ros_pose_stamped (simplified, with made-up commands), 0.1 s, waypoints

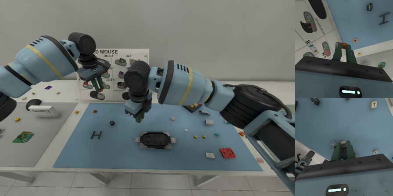R 489 31 83, -1 2 -100, 83 -55 -2, 17. L 641 242 130, -1 0 -100, -84 54 1, 16. Base. Head 0 43. Camera 215 -1 457, 73 0 -68, 0 -100 0
right_pose: {position: {x: 0.4888, y: 0.0307, z: 0.0832}, orientation: {x: -0.881, y: -0.473, z: 0.001, w: 0.013}}
right_gripper: {position: 0.0166}
left_pose: {position: {x: 0.6408, y: 0.2418, z: 0.1298}, orientation: {x: 0.481, y: -0.877, z: -0.003, w: 0.002}}
left_gripper: {position: 0.0155}
base: {forward: 0.0000, left: 0.0000, turn_left: 0.000}
head: {pan: -0.002, tilt: 0.751}

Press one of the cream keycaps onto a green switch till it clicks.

right_pose: {position: {x: 0.4891, y: 0.0312, z: 0.0831}, orientation: {x: -0.881, y: -0.473, z: 0.001, w: 0.012}}
right_gripper: {position: 0.0148}
left_pose: {position: {x: 0.6409, y: 0.2426, z: 0.1295}, orientation: {x: 0.481, y: -0.877, z: -0.002, w: 0.002}}
left_gripper: {position: 0.0130}
base: {forward: 0.0037, left: 0.0113, turn_left: 0.015}
head: {pan: 0.005, tilt: 0.737}
